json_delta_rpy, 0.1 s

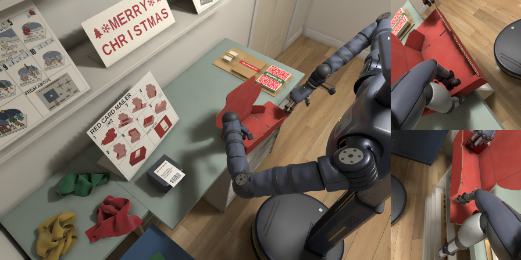R 288 -297 926, -7 -8 -99, 64 76 -11, 96, tips 16 -12 123, 24 106 124, 6 106 125, -10 40 66, -21 39 60. L 474 26 898, 6 20 -98, 30 93 21, 4, tips 14 -32 124, 23 -52 124, 4 -52 125, -10 -41 62, -21 -39 57. Base. Camera 268 817 2033, 29 -53 -79, -88 -48 0

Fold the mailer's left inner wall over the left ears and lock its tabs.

{"left": {"grip": 0.00, "middle": {"middle_x": -0.4, "middle_y": 0.2, "middle_z": -0.9}, "ring": {"ring_x": 0.0, "ring_y": 0.1, "ring_z": -1.4}}}
